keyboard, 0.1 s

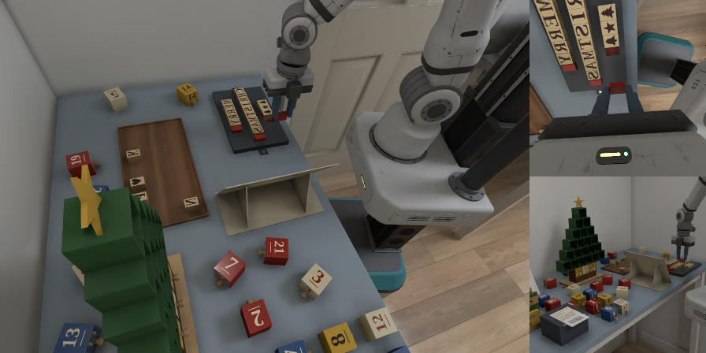R 104 505 598, 1 100 -1, 95 0 30, 29. Base. Camera 601, 9 79 60, 99 -11 0

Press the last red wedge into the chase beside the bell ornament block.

> a5 f7 w13 x29
